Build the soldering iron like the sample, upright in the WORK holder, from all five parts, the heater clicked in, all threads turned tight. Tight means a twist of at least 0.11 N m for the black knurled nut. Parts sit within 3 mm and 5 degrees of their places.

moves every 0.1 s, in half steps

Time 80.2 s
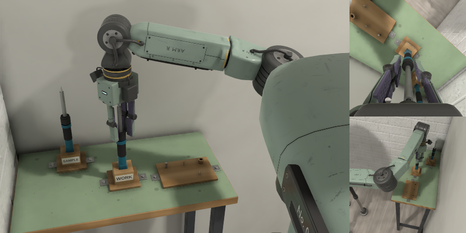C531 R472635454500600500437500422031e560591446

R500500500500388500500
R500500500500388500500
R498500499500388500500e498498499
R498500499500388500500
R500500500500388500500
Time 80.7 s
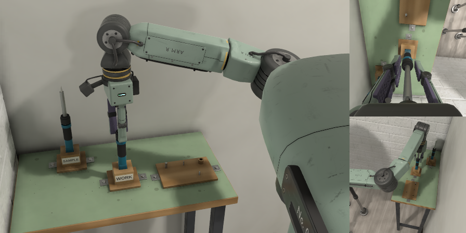C531 R471635454500600500543500410031e559593447

R502500501500388500500
R500500500500388500500e501494498
R500500500500386500500e505486497
R500500500500388500500
R500500500500386500500
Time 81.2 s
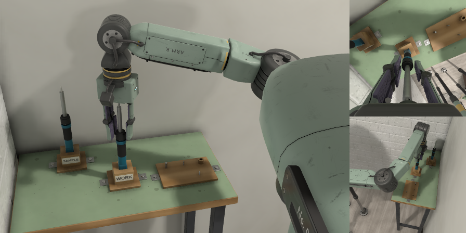C531 R472635454500600500599500489031e560593447

R500500500500386500500e499508502
R500500500500388500500e502488497
R500500500500386500500
R500500500500384500500
R500500500500392500500
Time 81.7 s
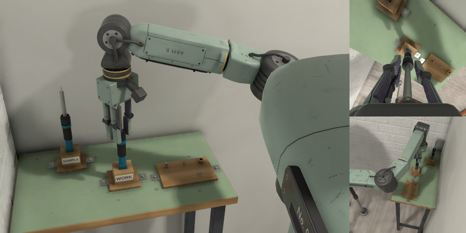C531 R472635454500600500560500580031e559594447

R500500500500432500500
hold
hold
hold
R500500500500518500485
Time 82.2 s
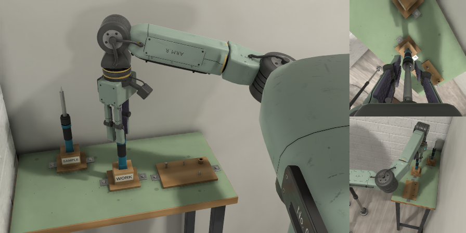C531 R471635454500600500545500590031e559595447

R500500500500538500500
R500500500500570500500
R500500500500598500500
R500500500500612500500
R500500500500614500500
